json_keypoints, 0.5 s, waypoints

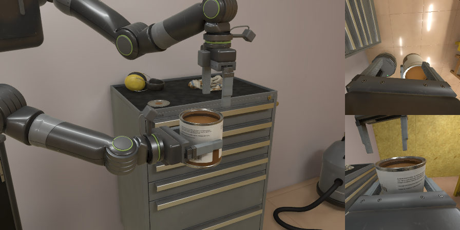R 684 100 94, 57 82 0, 82 -57 0, 99. L 683 177 176, 0 0 -100, 69 -72 0, 110. Camera 932 -539 395, -43 83 -34, 89 46 -1
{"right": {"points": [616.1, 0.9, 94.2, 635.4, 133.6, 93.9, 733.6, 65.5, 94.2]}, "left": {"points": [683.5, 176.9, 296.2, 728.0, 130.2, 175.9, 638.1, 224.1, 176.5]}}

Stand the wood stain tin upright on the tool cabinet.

{"right": {"points": [615.8, 0.0, 95.9, 640.5, 128.9, 96.0, 727.7, 68.5, 96.3]}, "left": {"points": [681.1, 90.9, 299.8, 725.8, 43.8, 179.8, 635.9, 137.8, 179.8]}}
